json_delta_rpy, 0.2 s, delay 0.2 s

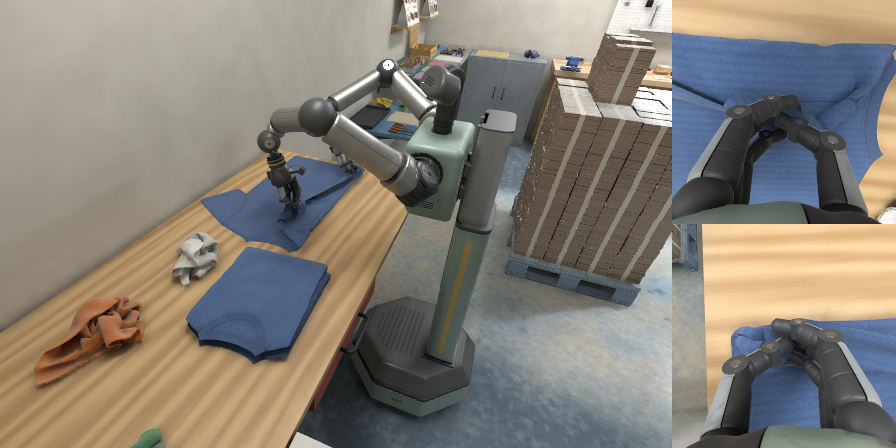R 421 -193 905, -59 6 -80, 3 100 5, 0, tips 0 1 139, 23 -4 140, 0 17 148, -23 7 145. L 498 228 928, -32 -2 -95, -1 100 -2, 0, tips 0 1 141, 23 6 140, 0 -15 148, -23 -1 143. Base. Camera -92 1263 1635, 31 -77 -55, -92 -39 3

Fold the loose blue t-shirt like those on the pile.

{"right": {"position": {"x": -4.9, "y": 1.0, "z": 7.6}, "rotation": {"roll": -0.1, "pitch": -7.2, "yaw": -0.1}}, "left": {"position": {"x": -12.9, "y": -2.3, "z": 20.6}, "rotation": {"roll": -0.3, "pitch": -3.5, "yaw": 0.0}}}
